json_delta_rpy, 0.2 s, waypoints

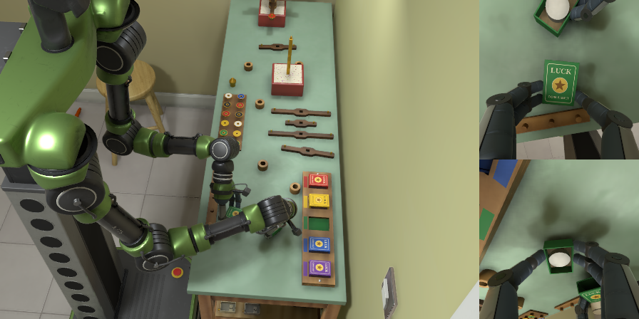R 525 46 790, -17 17 -97, -70 -72 0, 39, tips 0 -28 145, 12 28 147, -12 28 147. L 384 80 806, 18 -5 -98, -27 -96 0, 43, tips 0 30 145, 12 -30 146, -12 -30 146. Base. Camera 485 -885 2259, -5 63 -77, 100 7 0

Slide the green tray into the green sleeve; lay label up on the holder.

{"right": {"position": {"x": -0.1, "y": -0.9, "z": 19.3}, "rotation": {"roll": 0.0, "pitch": 0.1, "yaw": 1.5}, "grip": 0.19, "thumb": {"thumb_x": 0.0, "thumb_y": 9.0, "thumb_z": -2.3}, "index": {"index_x": 0.0, "index_y": -7.9, "index_z": -1.9}, "middle": {"middle_x": 0.0, "middle_y": -7.9, "middle_z": -1.9}}, "left": {"position": {"x": 12.7, "y": 7.4, "z": 11.9}, "rotation": {"roll": -2.2, "pitch": -8.2, "yaw": -3.3}, "grip": 0.23, "thumb": {"thumb_x": 0.0, "thumb_y": -9.7, "thumb_z": -2.3}, "index": {"index_x": 0.0, "index_y": 8.2, "index_z": -1.8}, "middle": {"middle_x": 0.0, "middle_y": 8.2, "middle_z": -1.8}}, "base": {"forward": 0.0, "left": 0.1, "turn_left": 0.0}}
